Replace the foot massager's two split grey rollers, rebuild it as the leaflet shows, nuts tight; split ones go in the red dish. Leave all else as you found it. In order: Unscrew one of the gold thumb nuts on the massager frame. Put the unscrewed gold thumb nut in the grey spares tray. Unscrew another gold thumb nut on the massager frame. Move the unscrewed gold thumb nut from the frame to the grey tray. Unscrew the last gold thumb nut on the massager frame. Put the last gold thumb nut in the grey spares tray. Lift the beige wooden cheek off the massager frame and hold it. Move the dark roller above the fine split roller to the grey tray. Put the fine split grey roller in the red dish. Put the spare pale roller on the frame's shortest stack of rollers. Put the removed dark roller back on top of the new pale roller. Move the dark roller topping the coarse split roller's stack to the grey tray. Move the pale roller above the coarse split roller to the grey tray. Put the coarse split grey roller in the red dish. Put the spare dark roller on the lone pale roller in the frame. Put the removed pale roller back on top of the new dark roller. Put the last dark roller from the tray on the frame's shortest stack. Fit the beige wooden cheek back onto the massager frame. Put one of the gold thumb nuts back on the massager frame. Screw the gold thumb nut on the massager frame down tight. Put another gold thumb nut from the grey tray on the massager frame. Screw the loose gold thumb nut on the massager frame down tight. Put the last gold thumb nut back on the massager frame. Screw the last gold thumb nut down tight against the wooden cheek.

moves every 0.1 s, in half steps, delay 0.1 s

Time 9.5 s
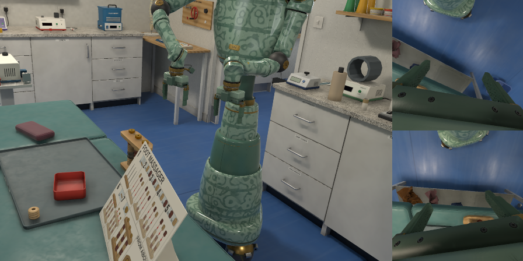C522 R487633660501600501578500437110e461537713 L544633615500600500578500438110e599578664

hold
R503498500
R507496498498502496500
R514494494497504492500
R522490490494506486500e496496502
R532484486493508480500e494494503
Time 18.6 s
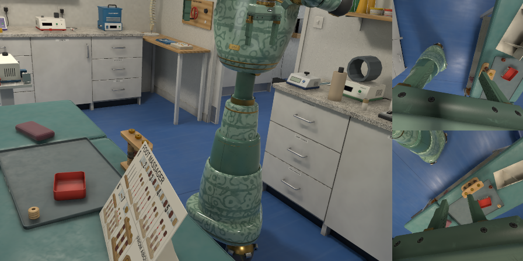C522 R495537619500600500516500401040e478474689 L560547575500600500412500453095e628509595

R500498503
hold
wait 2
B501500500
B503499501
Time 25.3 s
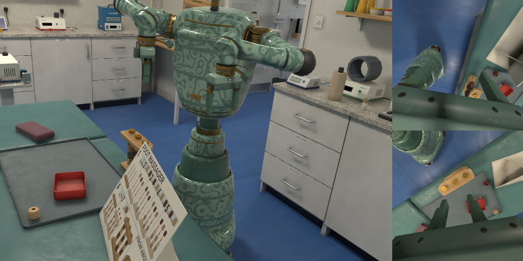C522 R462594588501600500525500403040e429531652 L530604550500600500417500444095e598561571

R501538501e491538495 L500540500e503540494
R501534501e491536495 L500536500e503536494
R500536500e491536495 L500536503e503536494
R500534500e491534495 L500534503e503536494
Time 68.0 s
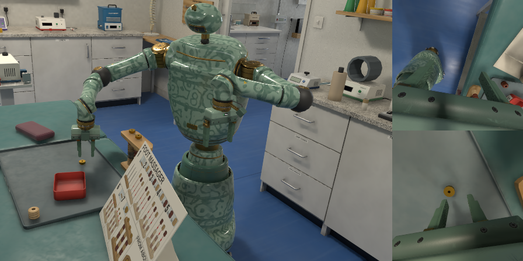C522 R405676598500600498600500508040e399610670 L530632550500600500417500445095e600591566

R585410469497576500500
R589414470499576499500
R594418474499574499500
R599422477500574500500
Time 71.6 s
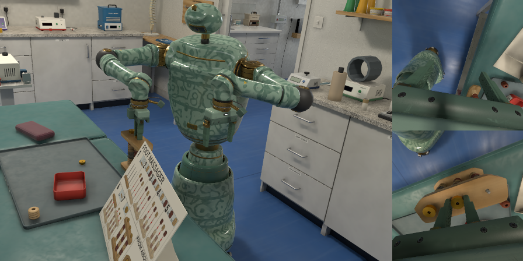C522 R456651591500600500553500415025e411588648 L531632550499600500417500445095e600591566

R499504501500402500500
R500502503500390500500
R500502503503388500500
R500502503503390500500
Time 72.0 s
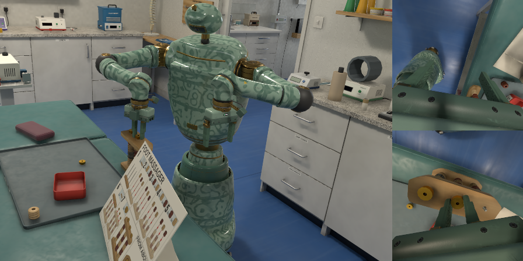C522 R456651591500600500597500477024e411594648 L531633550499600500417500445095e600591566

R500502503501390501500e504540501
R499502501501388501500
R499502501503388500500
R500502503503388500500
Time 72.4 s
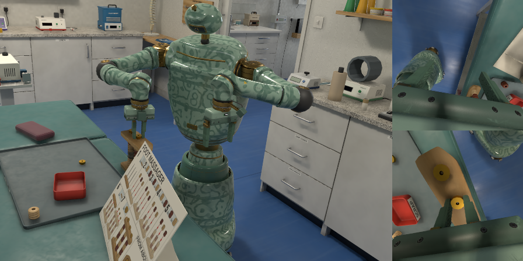C522 R456651591500600500583500556024e412601649 L531632550499600500417500445095e600591566

R500502503503390500500
R499502501501390499500e510536504
R499502501501388499500
R500502503501388501500
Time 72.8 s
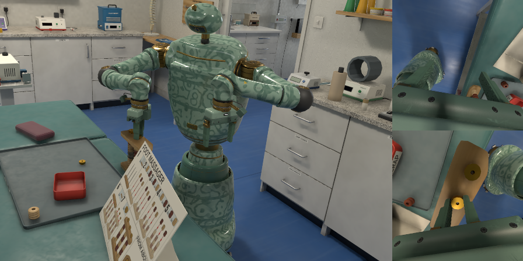C522 R456651591501600500516500599024e414608649 L531632550499600500417499445095e600590566

R500504503501388501500e513536501
R499502501503390500500
R499502501503390500500
R499502501501390501500
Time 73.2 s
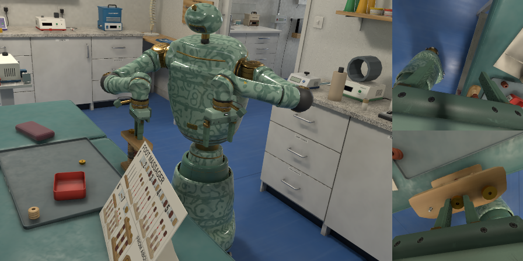C522 R456651591500600500438500578024e416614649 L531632550499600500417500445095e600591566

R500502503501388501500e508518500
R499502501503388500500e503506500
R499502501503390500500e500498500
R499502501501390501500e501502501
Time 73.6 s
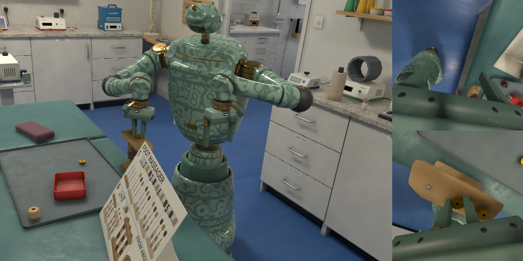C522 R456651591500600500400500508024e417616649 L531632550499600500417499445095e600590566

R499502501501388501500e503506500
R499502501503390500500e500502500
R499502501503398500500e500500500
R499502501500436500500
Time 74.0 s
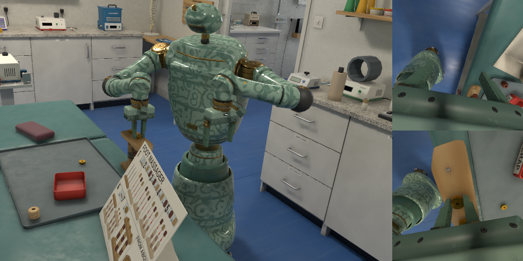C522 R456651591500600500426500433024e418617649 L531632550499600500417499445095e600591566

R500502500500476500500
hold
hold
R500502503500502500511
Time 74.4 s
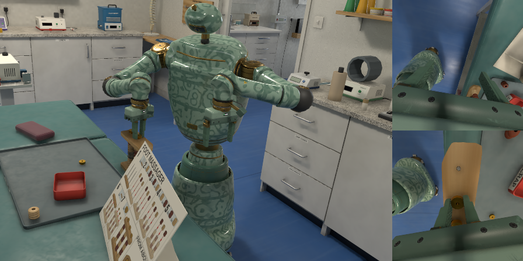C522 R456651591500600500433500426024e418617649 L531632550499600500417500445095e600591566

hold
hold
R500500500500500500500
R500498500500506500500
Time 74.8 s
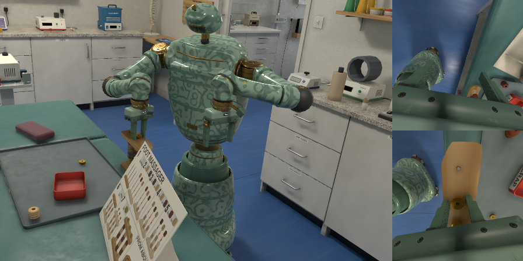C522 R456651591500600500433500426035e418618649 L530632550499600500417500445095e600591566

R500498500500544500500
R500498500500586500500
R500498500499604501500
R501498501499608501500
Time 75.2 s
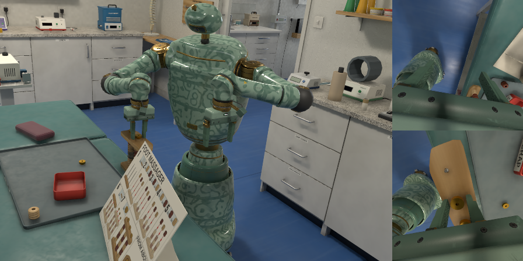C522 R456651591500600500405500470035e415612649 L530632550499600500417500445095e600591566

R501498501497608500500
R499498501499606499500
R499498501499604499500e492476500
R501498501500606500500
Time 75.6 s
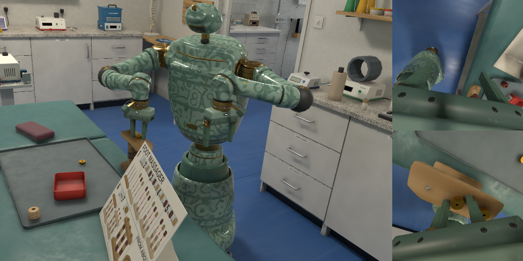C522 R456651591500600500412500548035e413605649 L530632550500600500417500445095e600590566

R501500501500608500500
R500498500499608501500
R500498500499606501500
R500498500499606499500
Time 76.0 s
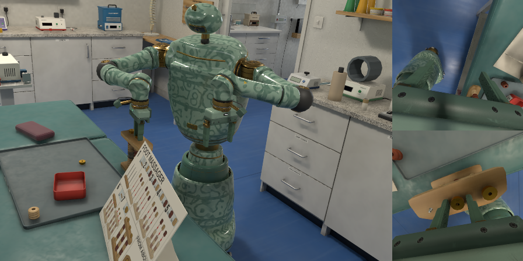C522 R456651591500600500474500596035e412598648 L530632550500600500417500445095e600590566

R499498501499606499500
R500498503500606500500e499476499
R501498501500608500500
R501500501499608501500
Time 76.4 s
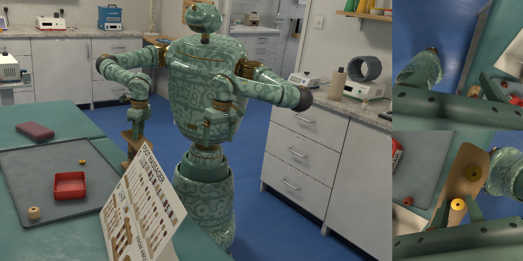C522 R456651591500600500552500586035e411592648 L530632550499600500417500445095e600590566

R501500501499606501500
R501498501499606499500
R500498500499606499500
R500498500499606499500
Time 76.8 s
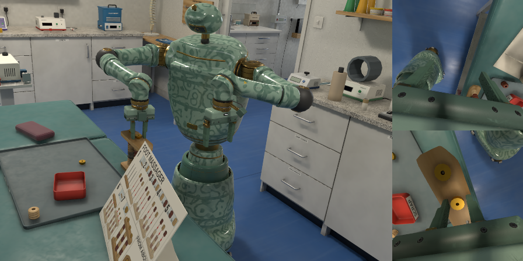C522 R456652591500600500597500522035e412585648 L530632550500600500417500445095e600590566

R500498500500606500500
R501498501500606500500
R501498501497606500500
R501498501497606500500
